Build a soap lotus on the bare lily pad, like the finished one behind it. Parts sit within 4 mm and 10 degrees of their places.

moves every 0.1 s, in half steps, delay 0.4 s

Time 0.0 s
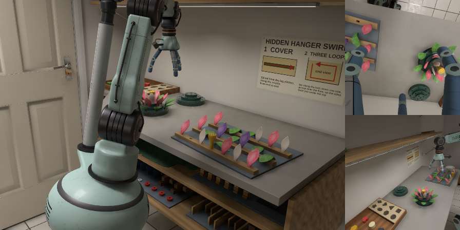C519 R497563587500600500462500592142t500418647i571541647m429541647e480499502

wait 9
R501500501t500501500i499500500m501500500
R507504505t500512500i490494500m510494500
R517512509
R530520518t500510499i491495499m509495499
R546528526500498500500t500507499i491495499m509495499
R561540536500496500500t500506500i490495500m510495500
R573548544500496500500t500505500i490494500m510494500
R577552546501494499500t500506500i491495500m509495500
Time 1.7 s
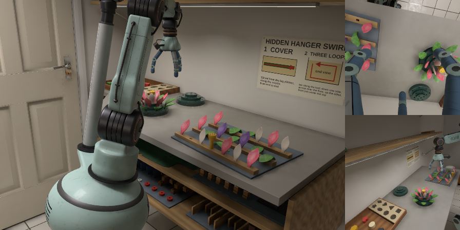C519 R499565588500600500462500592128t500428647i562536647m438536647e480500503

R579552547501490499500t500507500i496497500m504497500
R577550546500488497500t500508500i497498500m503498500
R577552546500488497500t500499500
R577552546501490499500t500505500i487493499m513493499
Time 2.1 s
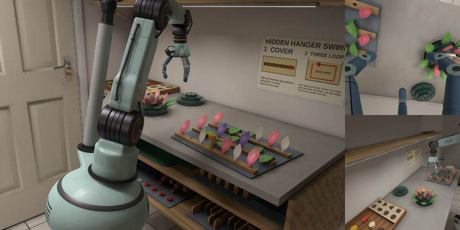C519 R511573595499600500460500592106t500436647i551530647m449530647e485504513

R577550546501492499500t500503500i499499500m501499500
R570542541501494499500t500505500i502501500m498501500
R562532538
R550516530
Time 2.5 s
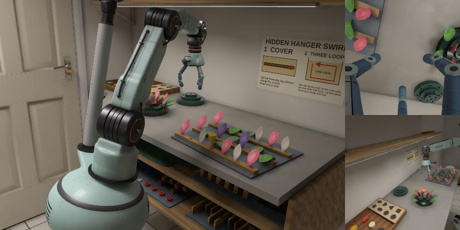C519 R528584605500600500452500588093t500443647i546527647m454527647e493513527

R537504523
R525498515
R515496511
R508496506
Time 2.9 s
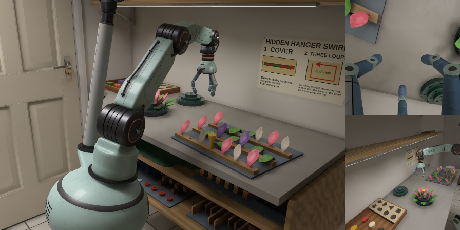C519 R546594615499600500448500586088t500448647i544526646m456526646e503530541

R506498503
hold
hold
hold
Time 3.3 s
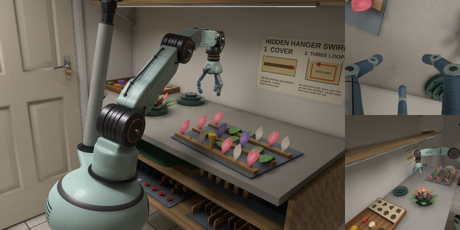C519 R551593618500600500449500586088t500448647i545526646m455526646e506535544

B500501500
B500504500
B501508500
B501513500
R500500503 B501517500
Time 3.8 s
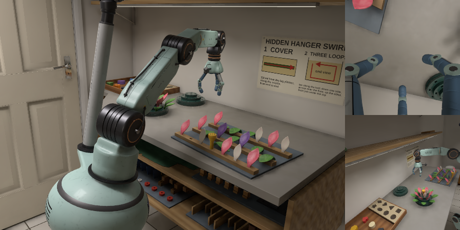C519 R551593619500600500449500586088t500448647i545526646m455526646e506536544

B501521500
B501524500
B502528500
B502531500
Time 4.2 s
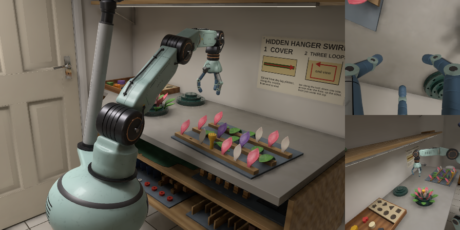C519 R550593622500600500449500586088t500448647i545526646m455526646e505536547

B502532500
B502534500
B502536500
B502537500
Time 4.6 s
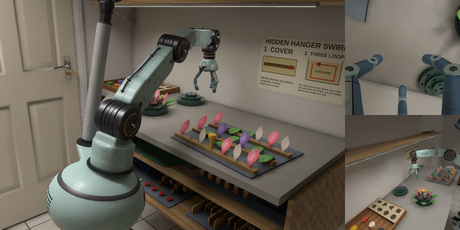C519 R546593633500600500449500586088t500448647i545526646m455526646e501536557

B502538500
B502538500
B503537501
B503535501
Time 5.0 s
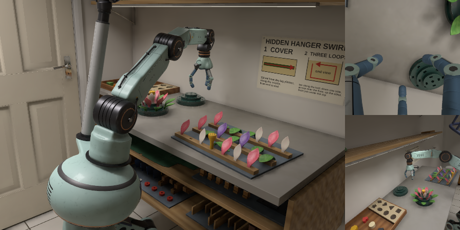C519 R541593648500600500449500586088t500448647i545526646m455526646e497536571

B502534500
B502532500
B502530500
B501527500
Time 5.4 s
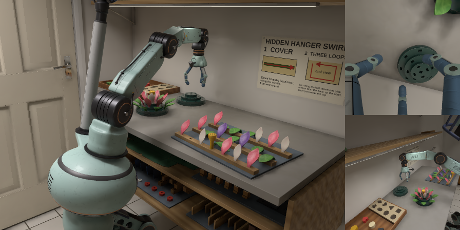C519 R536593664500600500448500586088t500448647i545526646m455526646e491536587

B501524500
B501520500
B501516500
B501512500
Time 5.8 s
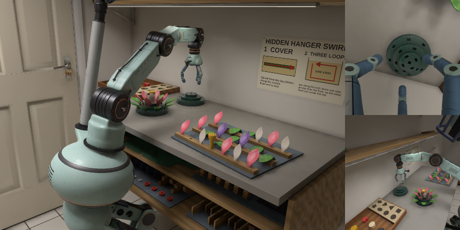C519 R531593677500600500448500586088t500448647i545526646m455526646e487536601

B501508500
hold
hold
hold
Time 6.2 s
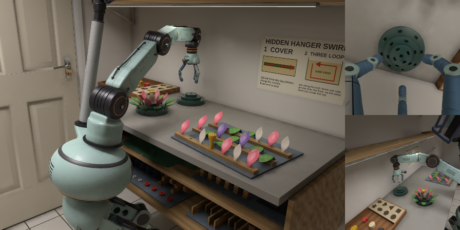C519 R528593685500600500448500586088t500448647i545526646m455526646e483536609

R500492500
R500488500
hold
R502502496
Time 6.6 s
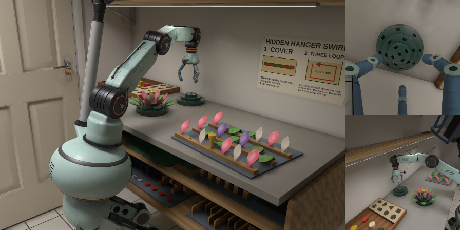C519 R528593686500600500448500586088t500448647i545526646m455526646e483536611

R505520493
R506534489
R505538490
R505534493
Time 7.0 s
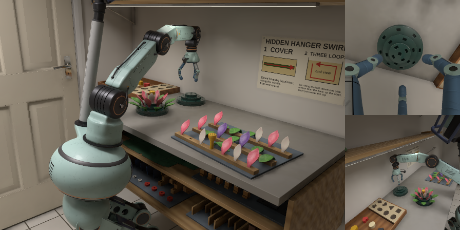C519 R528592686500600500448500586088t500448647i545526646m455526646e483536611

R502526496
R500518497
R500508500
hold
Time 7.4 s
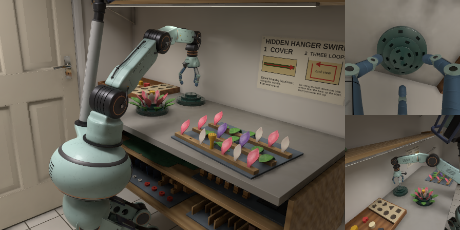C519 R529598684500600500448500586088t500448647i545526646m455526646e483534610

hold
R500500500
R500502500
R501512501
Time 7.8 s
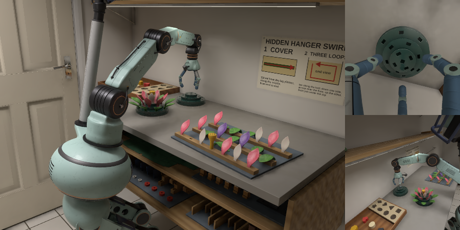C519 R529602683500600500448500586088t500448647i545526646m455526646e484534609

R501524501500498500500
R503530503
R501530504
R500532503
R500532500
R501526499
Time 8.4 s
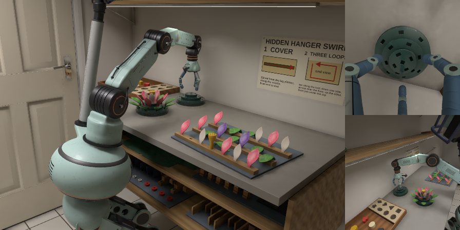C519 R530604683500600500448500585088t500448647i545526646m455526646e484534609

R500520500
R500512500
R500506500
hold
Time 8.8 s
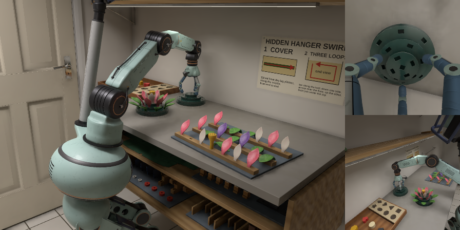C519 R530611684500600500448500585088t500448647i545526646m455526646e485536610

R500502500t500506500i495497500m505497500
Rt500512496i489494495m511494495
Rt500512494
Rt500510493i493496496m507496496
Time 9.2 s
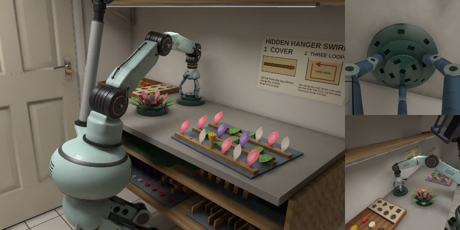C519 R530614684500600500448500585088t500448647i545526646m455526646e485537611

Rt500502502i493496498m506496498
Rt500506504i488493498m511494498
Rt500510502i484491496m514492496
hold
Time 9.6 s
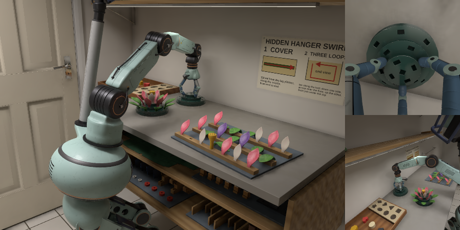C519 R530615684500600500448500585068t500458642i537521642m464521642e485537611

R500500500t500510498
hold
hold
R497500494
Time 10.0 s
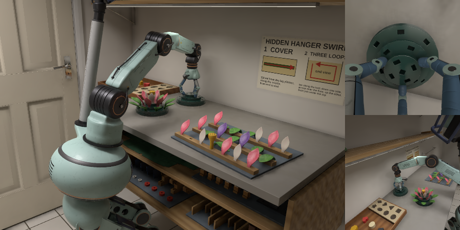C519 R530614684500600500448500585067t500458646i536521643m465520642e485537611

R498500489504502502500
R497500479
R494500470i487490496m515491496
R494500464
R495500462
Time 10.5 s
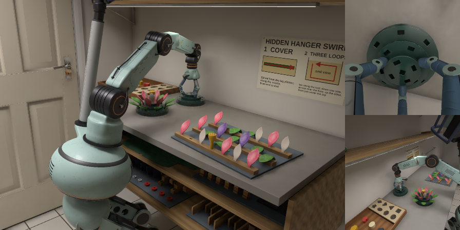C519 R530614684500600500448500585066t500459645i535521643m464521642e485536610

R494500464
R496500469i488487495m516488495
R497500476
R498500480
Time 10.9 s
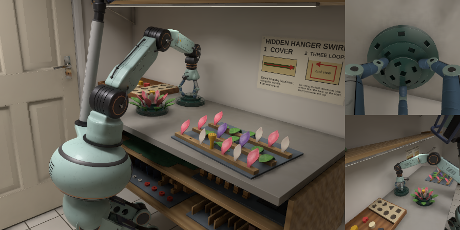C519 R529614679500600502448499585067t500461645i534523643m463523643e484531606

hold
hold
Ri488489496
hold
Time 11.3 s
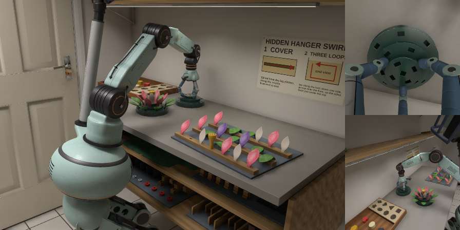C519 R528614674500600502448499586067t500461645i534522643m463523643e483527603

R500500500500500500500
hold
hold
hold
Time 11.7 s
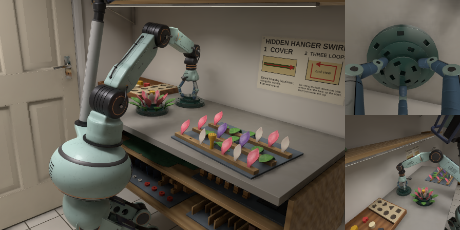C519 R528614673500600501448499586067t500460645i535522643m463522643e483526602

R500500500500500500500
hold
hold
Rt500511498i487492496
Rt500510498i487493496m513491496
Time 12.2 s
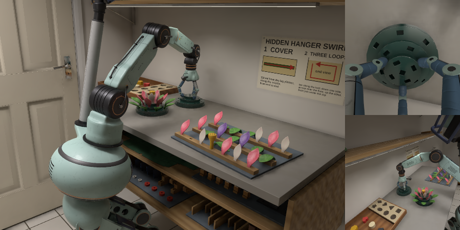C519 R528614674501600501448500586066t500459645i535520643m464521643e483527602

R501500499t500505500i494497499m506496499
R500500497501500501500t500499500i500500501m500500501
R500500497503500503500t500497501i502501503m498501503
Rt500496501i504501503m497502503
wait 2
Rt500497501
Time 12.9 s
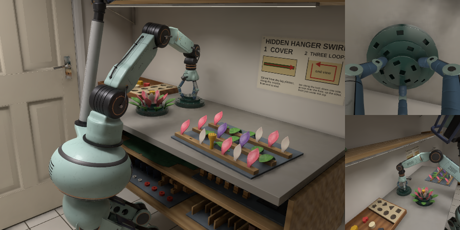C519 R527614673500600501448499586069t500458646i536521644m463522644e483527602

Rt500497500
Rt500496500
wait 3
R501500501i499500501
R501496501
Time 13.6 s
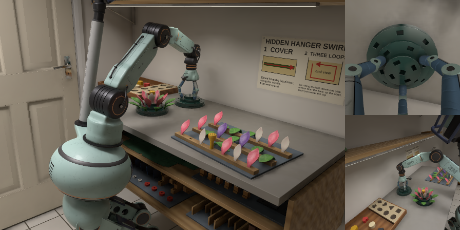C519 R527614673500600502448498586077t500453646i540522646m460524646e483526602

R500488500
R500480500t500501500i498500499m501499500
R500474500t500510494i489494486m510493489
R500472500t500512490
R502470490t500512489i494497491m509495488
R502472476t500505494i498499496m503498494
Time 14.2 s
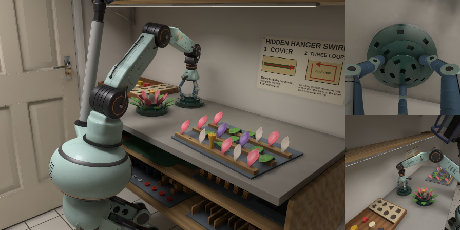C519 R528613673499600502448498586077t500452647i539522647m460524646e483526602

R506476454499504501500t500501498m502499497
R511478430499508501500
R515482404500514503500t500501498
R517484386500522506500t500502500i498499499m502499499
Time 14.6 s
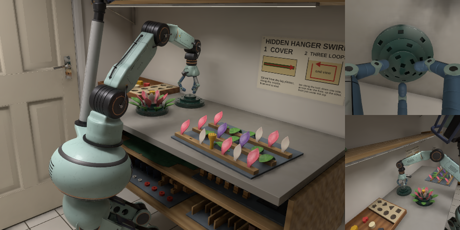C519 R528607673500600502448498586052t500465637i528516634m471517635e482524600

R519484376498528507500t500503500i495497498m505497498
R519486373497532506500t500501498i501500500m500500501
R519486373497532506500t500501498i502501501m498501501
R519486373498532507500
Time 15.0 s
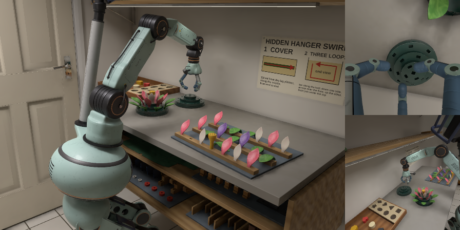C519 R530602658499600502454498589049t500466635i527516633m473516632e480516590

R521486372495534507500
R521486375495534507500
R519488376495532507500
R519488376494532508500
